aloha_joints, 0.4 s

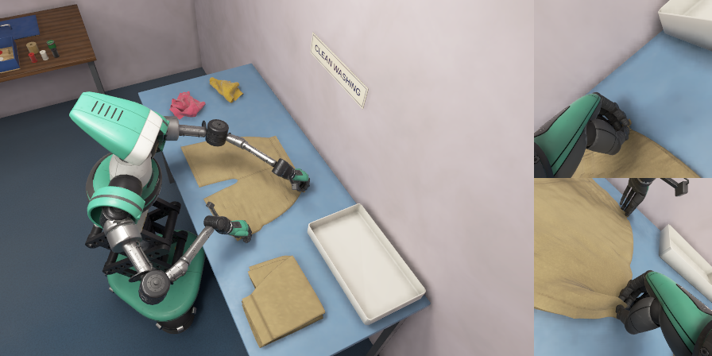R joints 76 54 -84 122 -134 58 -134, 469 -86 815, -1 0 -100, 87 49 -1, 2, tips 17 45 120, 21 61 124, 4 62 124, -12 60 122, -28 62 110. L joints 83 21 -78 53 39 -69 69, 724 189 815, 1 1 -100, -87 -49 -1, 0, tips 16 -46 120, 21 -60 124, 4 -60 123, -12 -60 122, -27 -61 109. Torso joints 204. Base. Camera 623 -987 2320, -3 63 -77, 100 7 2
[1.455, 0.360, -1.369, 0.928, 0.687, -1.204, 1.212, 0.00, 0.016, -0.046, 0.120, 0.021, -0.060, 0.124, 0.004, -0.060, 0.123, -0.012, -0.060, 0.122, -0.027, -0.061, 0.109, 1.322, 0.949, -1.462, 2.128, -2.345, 1.012, -2.335, 0.02, 0.017, 0.045, 0.120, 0.021, 0.061, 0.124, 0.004, 0.062, 0.124, -0.012, 0.060, 0.122, -0.028, 0.062, 0.110, 0.204, 0.000, 0.000, 0.000]

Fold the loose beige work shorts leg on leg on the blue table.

[1.449, 0.360, -1.371, 0.934, 0.687, -1.208, 1.217, 0.00, 0.019, -0.067, 0.110, 0.020, -0.043, 0.118, 0.005, -0.052, 0.121, -0.012, -0.056, 0.122, -0.027, -0.058, 0.109, 1.322, 0.933, -1.465, 2.105, -2.339, 1.012, -2.341, 0.00, 0.019, 0.065, 0.110, 0.020, 0.044, 0.118, 0.004, 0.054, 0.121, -0.012, 0.059, 0.122, -0.028, 0.060, 0.110, 0.204, 0.000, 0.000, 0.000]
